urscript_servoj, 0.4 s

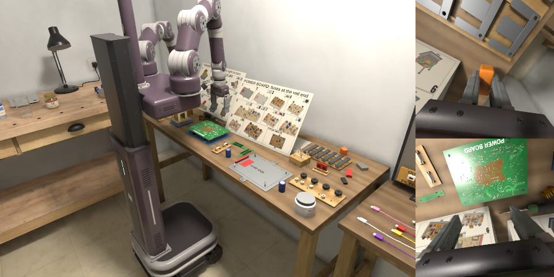R joints -27 31 31 108 0 11 27, 348 -40 144, 0 0 -100, 0 100 0, 94. L joints 40 64 15 67 0 34 -21, 432 506 82, 0 0 -100, -33 94 0, 23. Torso joints 802. Base. Camera -492 -1095 678, 51 72 -47, 80 -60 -5
servoj([-0.4752, 0.5382, 0.5331, 1.8826, -0.0014, 0.1888, 0.4766]) # right
rq_move(0) # right
servoj([0.7067, 1.1162, 0.2568, 1.1761, 0.0001, 0.5852, -0.3712]) # left
rq_move(193) # left
set_torso([0.802])
set_base([0.000, 0.000, 0.0000])

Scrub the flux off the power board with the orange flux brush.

servoj([-0.4760, 0.5394, 0.5321, 1.8807, -0.0019, 0.1903, 0.4778]) # right
servoj([0.7063, 0.8075, 0.3309, 1.4594, 0.0011, 0.5455, -0.3717]) # left
rq_move(255) # left
